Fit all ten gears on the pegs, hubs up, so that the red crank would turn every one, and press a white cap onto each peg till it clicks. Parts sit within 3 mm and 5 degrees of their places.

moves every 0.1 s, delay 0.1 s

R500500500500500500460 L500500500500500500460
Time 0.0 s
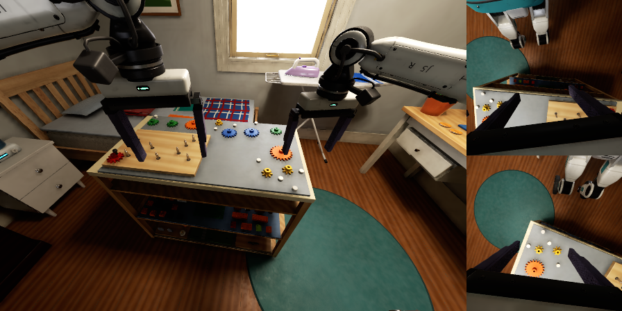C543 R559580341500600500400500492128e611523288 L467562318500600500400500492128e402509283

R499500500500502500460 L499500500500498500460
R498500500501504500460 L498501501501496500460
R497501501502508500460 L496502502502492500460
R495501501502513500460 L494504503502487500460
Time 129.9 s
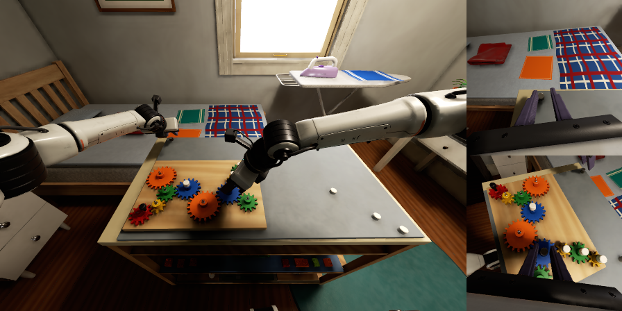C543 R496605326459588523550501586029e595524299 L429609409491572569599500512033e412542293

R502493500
R505487500500501500500
R513486501500502500500
R522488501500502500500
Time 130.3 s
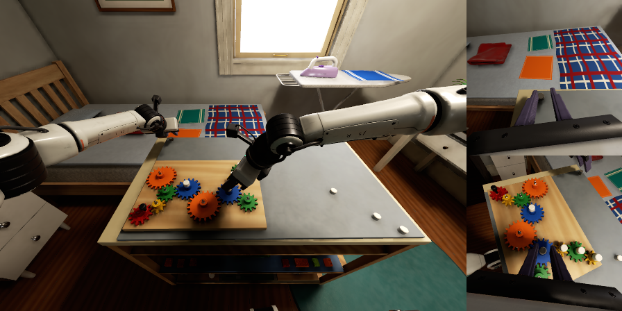C543 R498601327459588524551500586029e596522298 L429609409491572569599500512033e412542293

R535491502500503500500
R544494503500504499505e535499475
R550497503500504499500e539503469
R553500504499505500500e540507464
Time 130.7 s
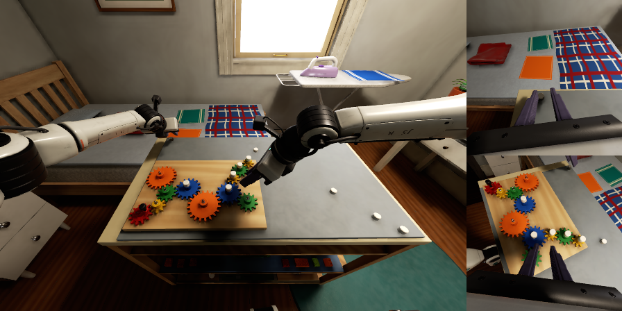C543 R514597327461588526556500583029e608521289 L429609409491572569599500512033e412542293

R555503504499505500500e538510461
R555505503500505499500e534514460
R555507503500505499500e528513460
R555509504500505499500
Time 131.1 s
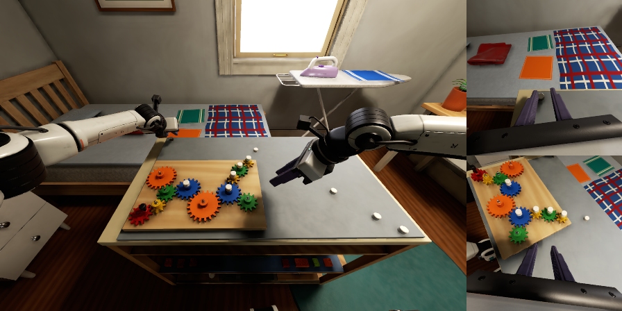C543 R538598328463588529562500579034e625526272 L429609409491572569599500512033e412542293

R555510505500505500500
R555511504499505500500
R555511503499505499500
R554511503500506499500
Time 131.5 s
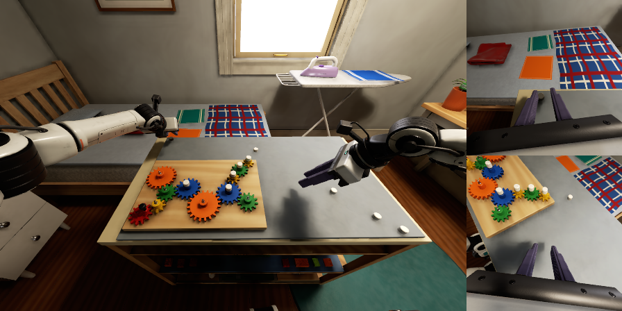C543 R563602330464588531567501574034e634533253 L429609409491572569599500512033e412542293

R551511504500505499500
R546510503500504499500
R536509502500504500500
R526508502
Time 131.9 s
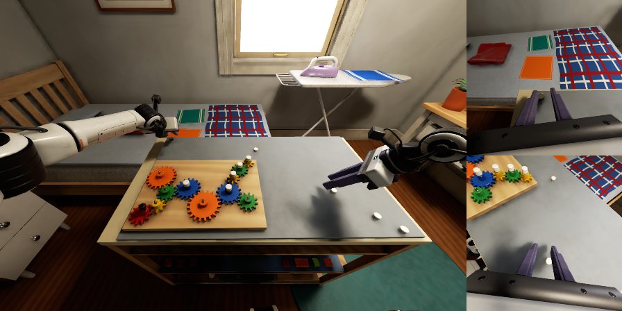C543 R584607330467588534572500569034e637538240 L429609409491572569599500512033e412542293

R514507502500501499500
R506505501500501499500
hold
hold
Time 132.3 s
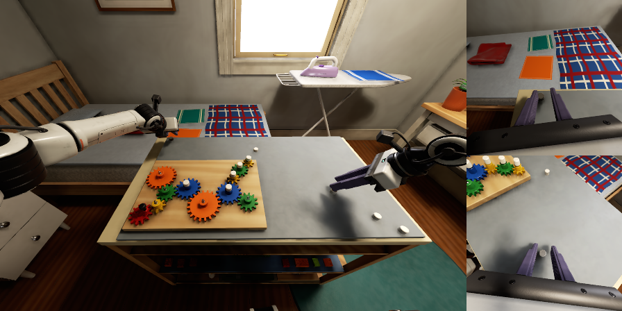C543 R589610331468588535574500568034e637539238 L429609409491572569599500512033e412542293

R500500500
hold
R500502500
R500511499
R499519499
R499518499
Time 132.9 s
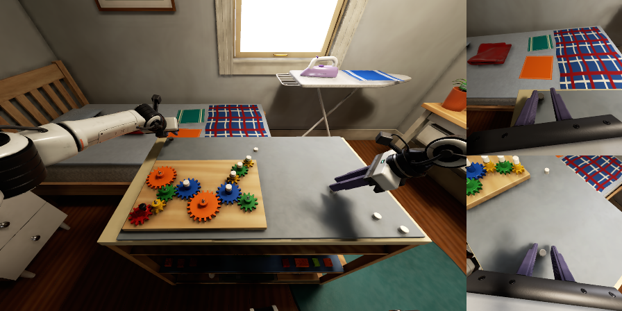C543 R590612331468588535574500568034e637539238 L429609409491572569599500512033e412542293

R500512499
R500506500500501499500
hold
R500500500500500500500
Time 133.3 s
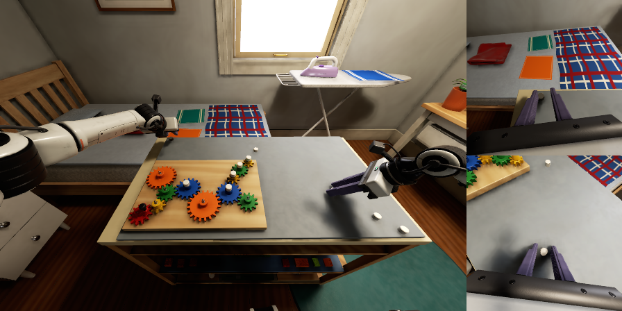C543 R589617330469588535574500567034e637539239 L429609409491572569599500512033e412542293

R500499500500500500466
R500500500500500500500
R500500500
hold
